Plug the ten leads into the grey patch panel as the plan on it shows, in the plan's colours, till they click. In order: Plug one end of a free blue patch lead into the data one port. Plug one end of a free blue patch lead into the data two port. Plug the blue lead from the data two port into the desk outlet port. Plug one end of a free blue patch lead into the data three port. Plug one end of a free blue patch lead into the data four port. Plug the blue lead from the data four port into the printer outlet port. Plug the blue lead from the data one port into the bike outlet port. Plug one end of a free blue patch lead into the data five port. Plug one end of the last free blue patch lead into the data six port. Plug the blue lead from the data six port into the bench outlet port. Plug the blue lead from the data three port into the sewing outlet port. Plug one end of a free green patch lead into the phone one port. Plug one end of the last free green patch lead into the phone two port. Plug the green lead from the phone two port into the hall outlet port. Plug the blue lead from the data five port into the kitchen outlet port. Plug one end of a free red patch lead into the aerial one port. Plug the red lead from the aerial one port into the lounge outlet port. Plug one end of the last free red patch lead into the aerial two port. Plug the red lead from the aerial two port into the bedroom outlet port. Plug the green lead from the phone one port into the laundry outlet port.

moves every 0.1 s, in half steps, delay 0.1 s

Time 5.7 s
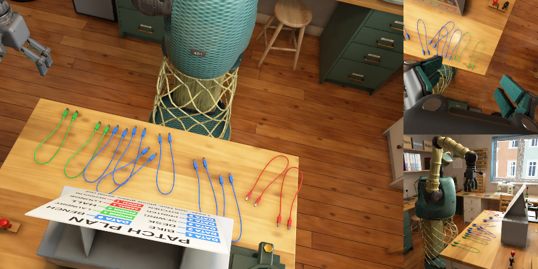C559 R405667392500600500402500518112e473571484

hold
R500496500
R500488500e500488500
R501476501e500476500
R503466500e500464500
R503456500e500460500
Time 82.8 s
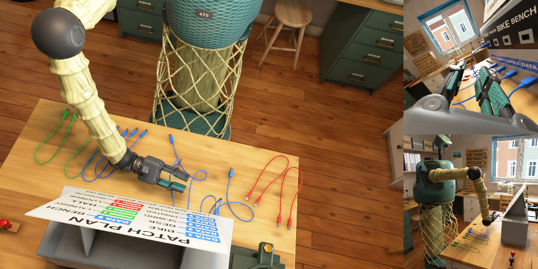C559 R516754348594500466473562426030e434639393

R514516497438500522500
R513514499450502518500
R510512499460502514500
R507510499473500510500
R504506499484500507500
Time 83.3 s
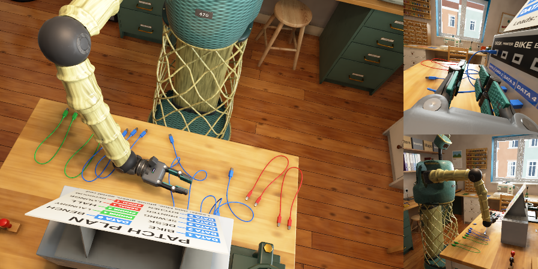C559 R519758347594500466466512407030e437644391

R503502500493500504500
hold
hold
hold
R496488501
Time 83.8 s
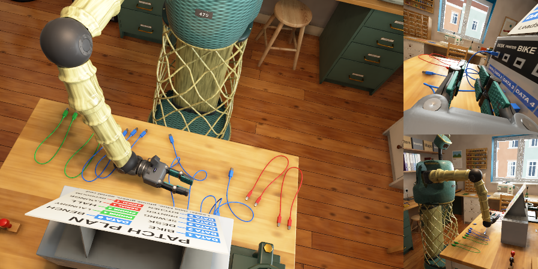C559 R520759347594500466466504406030e438644391

R487472504500502500500
R474456508501510504500
R466450511504522510500
R460458514508538517500
R459472515513550521500
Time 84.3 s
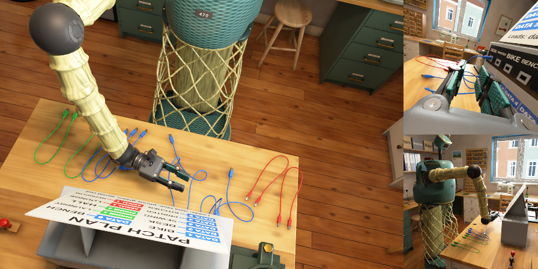C559 R514751348591504458458504409030e433633394

R457486517517556523500
R457494517518558521500
R459500515521558519500
R460502514522558517500
R460502514524558516500
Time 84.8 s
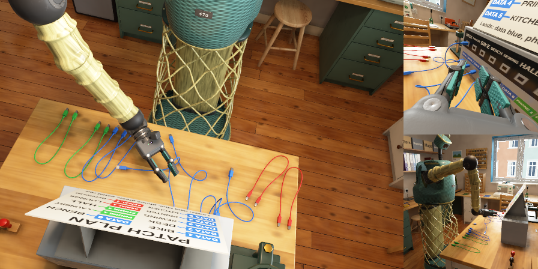C559 R503747353556528422418504442030e428618399

R460504514527560513500
R462504515528560509500
R462504515528560506500
R465504515528558503500
R465504515528558500514
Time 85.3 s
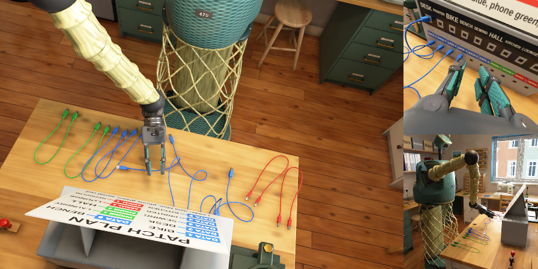C559 R492748357507553415400503493030e437608399

R465506515528560497500
R466506514528560495500
R466508514527562490500e497484506
R466510517527560487500e480494508
R465514515524560485500e469502508
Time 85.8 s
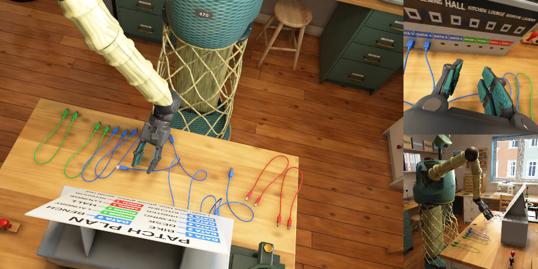C559 R482750362470573439411502546044e441602400

R467516512521560482500e459510510
R469520514520560480500e450520509
R469524514517560478500e439528512
R467526515516560476500e429534516
R469528514513558473500e421540522
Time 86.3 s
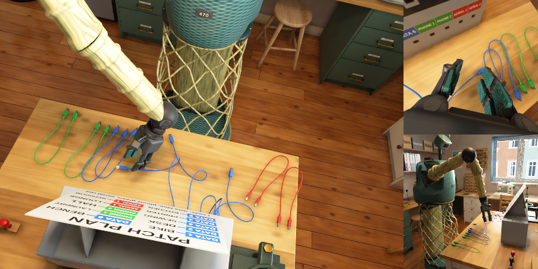C559 R473754367460588476449501586044e429605403

R472534514510556473500
R473536513506554475500
R483536508503546477500
R491532506500534483500
R497528503500520492500
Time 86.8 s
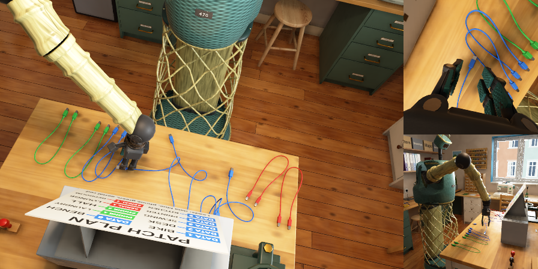C559 R466763370477597499497500600044e410617409

R500524500500508497500
R500514500
R500504500500500500500
hold
hold
